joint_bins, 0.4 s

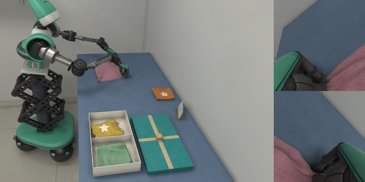R joints 74 24 -68 70 45 -60 34, 674 -82 15, 0 -1 -100, 98 21 0, 0, tips 15 41 125, 22 53 126, 4 47 126, -13 47 121, -28 49 109. L joints 62 43 -58 94 34 -73 55, 613 205 16, -1 0 -100, -99 -17 1, 0, tips 15 -41 125, 22 -52 126, 3 -49 126, -13 -47 122, -27 -49 109. Torso joints 208. Base. Camera 325 -1895 990, 22 82 -52, 97 -22 7

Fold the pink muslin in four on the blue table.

133 134 133 144 129 115 134 0 128 128 128 128 128 128 128 128 128 128 128 128 128 128 128 133 133 134 140 133 115 129 0 128 128 128 128 128 128 128 128 128 128 128 128 128 128 128 128 128 128 128
